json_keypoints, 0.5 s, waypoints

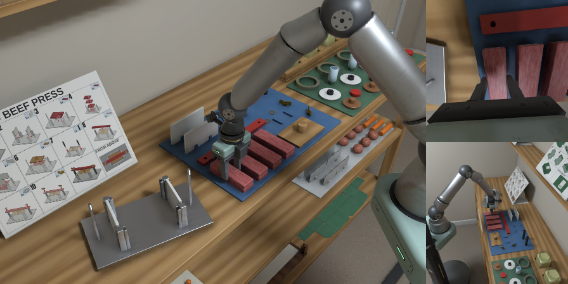R 487 -229 39, 0 1 -100, -77 -64 -1, 42. Base. Camera 624 676 892, -7 -77 -63, -99 10 -1
{"arm": {"points": [486.8, -229.9, 159.0, 511.0, -209.1, 39.2, 463.1, -249.1, 38.8]}, "base": [0.0, 0.0, 0.000]}

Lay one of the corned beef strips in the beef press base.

{"arm": {"points": [491.0, -228.3, 211.4, 512.2, -205.6, 91.5, 470.1, -249.5, 91.2]}, "base": [-0.1, 0.0, 0.001]}
